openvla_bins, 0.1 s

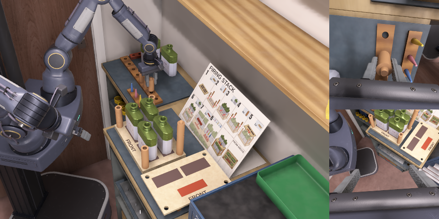R -285 65 1204, 20 29 94, 93 26 -27, 110. L -65 -130 1943, -1 74 67, -88 31 -35, 29. Base. Camera 1300, 1 -74 -67

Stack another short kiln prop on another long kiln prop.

128 128 128 128 128 128 255 128 124 110 128 128 128 57 128 128 128
